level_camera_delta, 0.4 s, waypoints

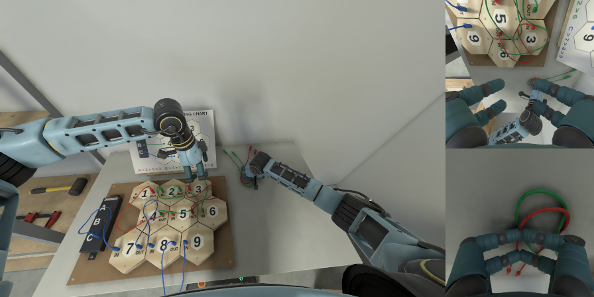R 151 671 420, 2 94 35, -100 0 5, 0, tips 18 -4 108, 19 7 108, -19 5 110, -19 -5 110. L -70 417 279, 22 97 2, -9 0 100, 40, tips 19 28 113, 19 -28 113, -19 -28 113, -19 28 112. Base. Head -5 48. Camera 671, 0 74 67, 100 0 0

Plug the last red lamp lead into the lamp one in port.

R557502407500500500500t500510493i500486488m500484485r500515485 L501500500500500500501t500501500i500500500m500500500r500500501 B500500500
